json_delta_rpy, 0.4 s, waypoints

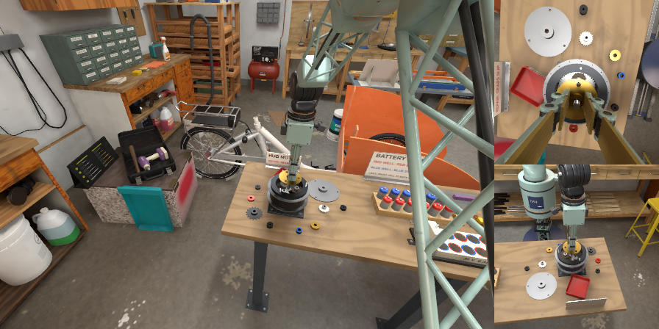R 761 321 177, 1 0 -100, -99 -16 -1, 29. Base. Camera 61 241 732, 74 29 -60, 36 -93 0

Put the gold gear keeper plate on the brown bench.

{"arm": {"position": {"x": -2.7, "y": -13.0, "z": 66.6}, "rotation": {"roll": -0.1, "pitch": 0.3, "yaw": 0.0}, "grip": 0.00}, "base": {"forward": 0.0, "left": 0.1, "turn_left": 0.0}}
